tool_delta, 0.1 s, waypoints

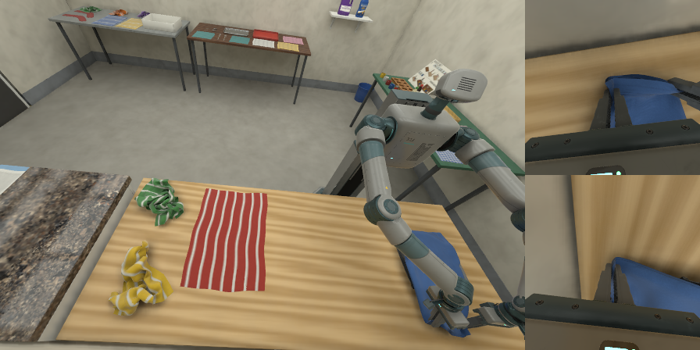R 811 922 30, 26 91 -31, 5 31 95, 6. L 939 935 20, -16 98 -15, -98 -15 8, 8. Base. Camera 1752, 8 77 63, 99 -11 0

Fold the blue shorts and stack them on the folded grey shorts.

R500500501499500500499 L500504503500500500499 B500500500
